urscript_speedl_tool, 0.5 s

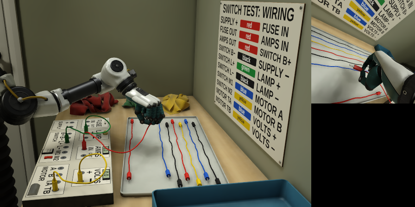R -11 409 1001, 13 99 -11, 93 -15 -34, 0, tips 17 36 106, 19 52 108, 7 45 63, -10 42 56, -22 42 50. Base. Camera 503, 0 31 95, 100 0 0

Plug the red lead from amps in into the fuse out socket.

speedl(in_tool([0.022, -0.020, -0.103, -0.26, -0.21, -0.60]), a=5)
rq_move(255)
set_thumb([0.000, 0.000, 0.000])
set_index([0.000, 0.000, 0.000])
set_middle([0.000, 0.000, 0.000])
set_ring([0.000, 0.000, 0.000])
set_little([0.000, 0.000, 0.000])
set_base([0.000, 0.000, 0.000])
